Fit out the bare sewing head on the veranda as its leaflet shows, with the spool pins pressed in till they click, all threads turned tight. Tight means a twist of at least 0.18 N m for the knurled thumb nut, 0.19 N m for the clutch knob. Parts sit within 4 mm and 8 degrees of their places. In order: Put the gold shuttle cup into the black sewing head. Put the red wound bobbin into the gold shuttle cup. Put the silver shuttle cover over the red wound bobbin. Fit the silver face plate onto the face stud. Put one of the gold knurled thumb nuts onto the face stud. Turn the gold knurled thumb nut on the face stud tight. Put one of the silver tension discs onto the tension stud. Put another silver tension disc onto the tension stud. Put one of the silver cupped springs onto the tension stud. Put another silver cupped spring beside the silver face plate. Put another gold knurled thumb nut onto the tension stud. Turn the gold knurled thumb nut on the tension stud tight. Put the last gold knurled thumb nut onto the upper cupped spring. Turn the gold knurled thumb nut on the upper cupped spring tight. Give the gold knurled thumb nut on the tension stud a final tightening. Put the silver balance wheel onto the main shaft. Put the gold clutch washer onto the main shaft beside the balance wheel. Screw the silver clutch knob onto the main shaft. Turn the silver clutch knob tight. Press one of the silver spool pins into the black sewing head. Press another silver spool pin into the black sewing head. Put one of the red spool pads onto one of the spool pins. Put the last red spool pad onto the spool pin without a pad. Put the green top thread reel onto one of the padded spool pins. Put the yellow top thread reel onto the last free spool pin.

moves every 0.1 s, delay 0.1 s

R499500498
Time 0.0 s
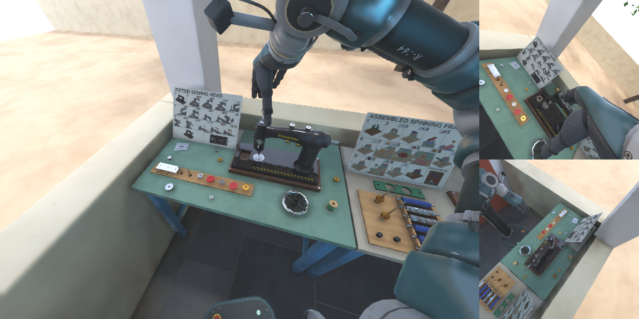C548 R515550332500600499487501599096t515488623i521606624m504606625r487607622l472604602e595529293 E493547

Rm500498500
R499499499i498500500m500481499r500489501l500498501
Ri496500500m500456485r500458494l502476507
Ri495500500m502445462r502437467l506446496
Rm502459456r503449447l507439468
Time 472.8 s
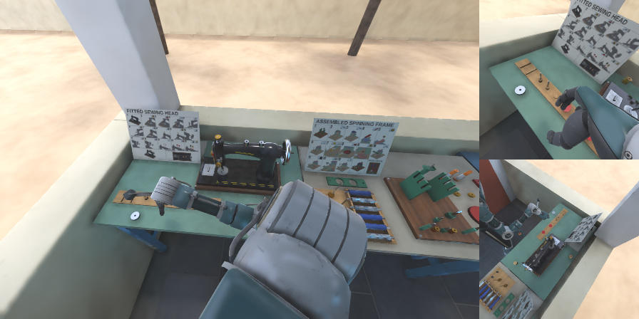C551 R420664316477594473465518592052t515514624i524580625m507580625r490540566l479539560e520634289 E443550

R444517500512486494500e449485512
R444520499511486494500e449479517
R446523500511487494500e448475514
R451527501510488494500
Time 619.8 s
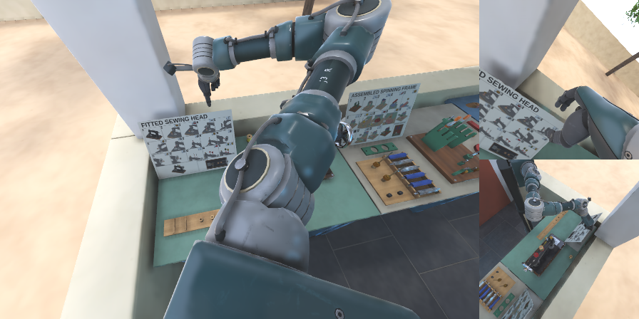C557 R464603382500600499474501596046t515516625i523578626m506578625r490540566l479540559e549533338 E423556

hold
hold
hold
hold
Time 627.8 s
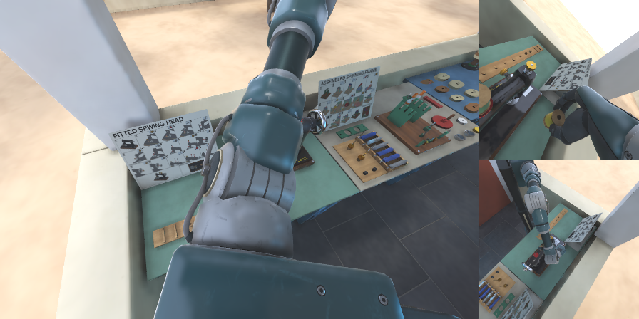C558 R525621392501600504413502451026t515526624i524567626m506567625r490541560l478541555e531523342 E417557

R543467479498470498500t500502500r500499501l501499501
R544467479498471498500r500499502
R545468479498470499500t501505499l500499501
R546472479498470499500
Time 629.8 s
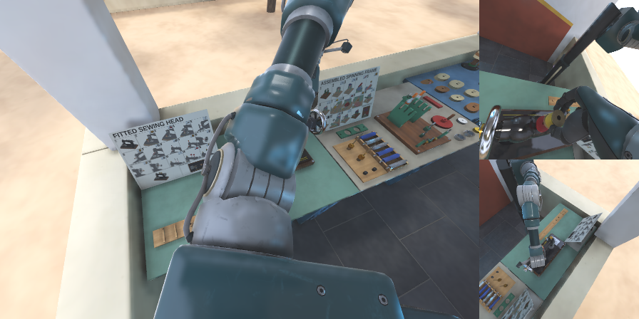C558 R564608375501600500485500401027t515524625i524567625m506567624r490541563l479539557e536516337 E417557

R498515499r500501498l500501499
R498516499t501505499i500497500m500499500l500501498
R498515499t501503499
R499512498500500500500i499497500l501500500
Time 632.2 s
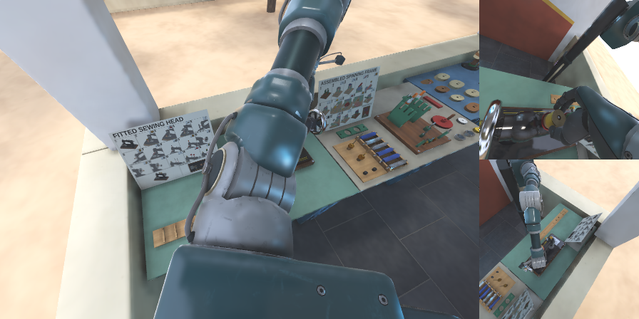C558 R563616375500600500485500401033t515522624i524570626m506570625r490540560l479541554e536521339 E417557

R501476498500500501500t500484500i500516500m500517500
R504470497499500502500t500487500i500513500m500514500r500500502l501499503
R511473495497501503500r500500502
R519482494495502504500r500500502
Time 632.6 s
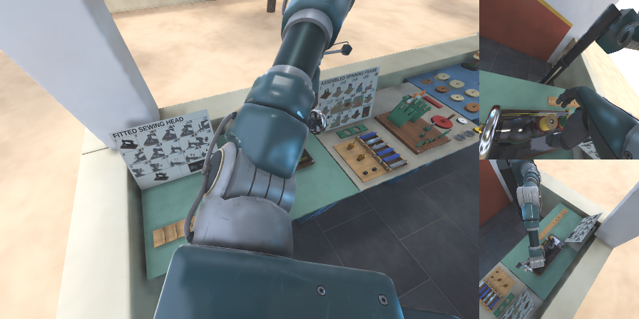C558 R565606375499600499485499401067t515506625i524588626m507588625r490540563l479539558e537517337 E417557

R523490491494502505500r500500502l500500501
R524492488495501504500r500500502
R522487483499500501500
R516478477503499497500
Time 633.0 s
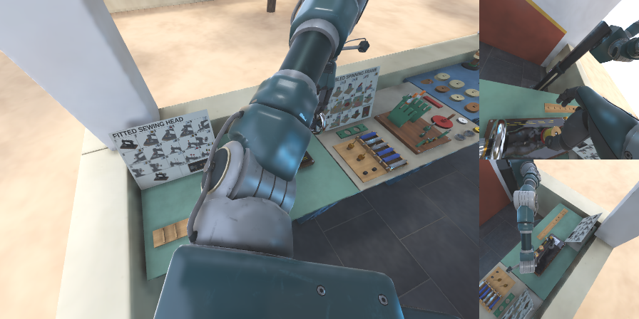C558 R574602371492599492483491402070t515504624i524589626m507589625r490540566l479539559e542521336 E417557

R513470472506498494500
R515464471506498494500
R518466475504499496500
R517475482
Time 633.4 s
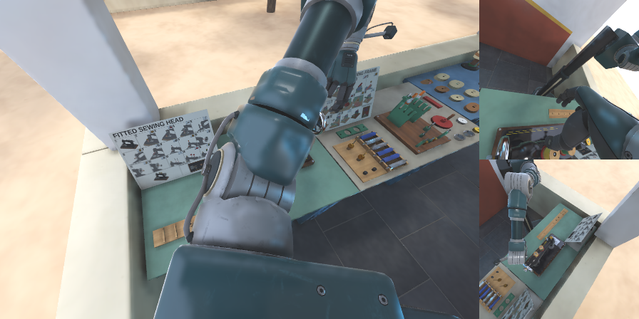C558 R582589361499600499485499401070t515504624i524589626m507589625r490540566l479539559e542506328 E417557

R512485489
hold
R499497498
hold
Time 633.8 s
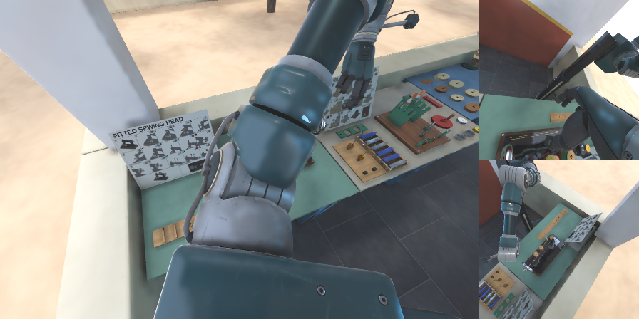C558 R586584357500600500485500401070t515504624i524589626m507589625r490540566l479539559e542501323 E417557

hold
hold
hold
hold
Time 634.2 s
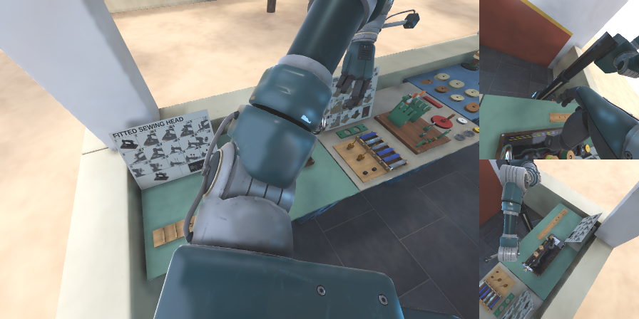C558 R586584357500600500485499401070t515504624i524589626m507589625r490540566l479539559e543501323 E417557

hold
hold
hold
hold
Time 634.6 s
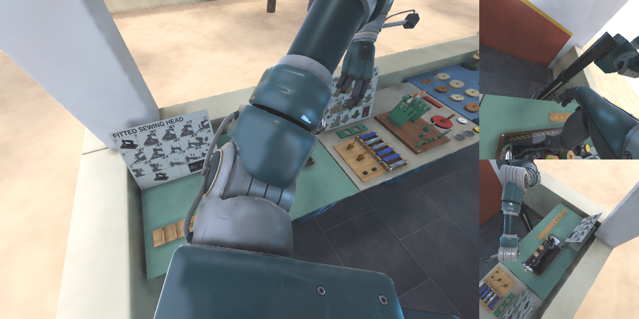C558 R586584357500600499485499401070t515504624i524589626m507589625r490540566l479539559e543501323 E417557

done
